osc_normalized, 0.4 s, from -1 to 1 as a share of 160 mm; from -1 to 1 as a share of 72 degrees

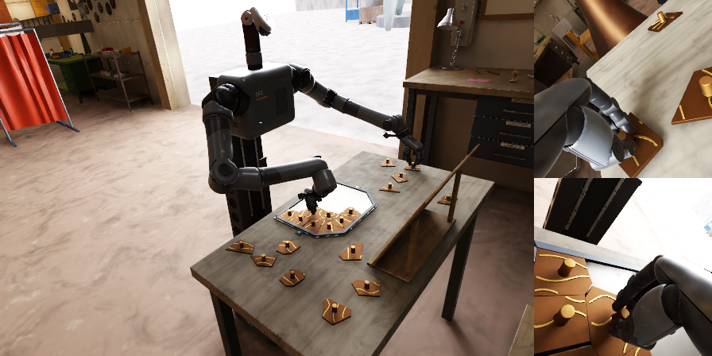R 335 -35 34, -7 5 -100, -83 56 9, 10, tips 16 33 123, 25 58 125, 6 59 125, -14 43 56. L 473 564 30, 8 -1 -100, -100 1 -8, 4, tips 17 -35 123, 24 -57 124, 6 -55 124, -13 -40 61. Base. Camera 1073 -907 802, -66 58 -47, 70 71 -10

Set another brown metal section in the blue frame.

[-0.004, -0.015, 0.132, -0.001, 0.001, 0.013, 0.54, 0.000, -0.022, 0.000, 0.007, 0.050, 0.001, 0.000, 0.035, -0.005, 0.000, -0.012, 0.046, -0.142, -0.249, 0.236, -0.006, 0.006, 0.091, 1.00, 0.000, 0.000, 0.000, 0.000, 0.000, 0.000, 0.000, 0.000, 0.000, -0.001, -0.007, -0.026, 0.000, 0.000, 0.000]
